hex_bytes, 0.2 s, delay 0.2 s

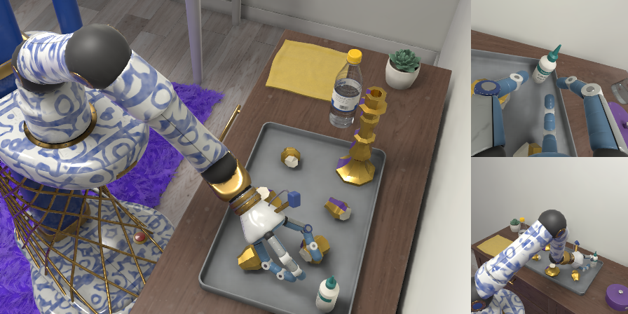R 121 953 504, 61 48 -63, -72 1 -69, 43, tips 0 -46 147, 18 11 147, -18 11 147. Base. Camera 1835, 0 77 63, 100 0 0

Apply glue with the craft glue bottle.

80D804896800800800B45800800800800800800800800800800800800
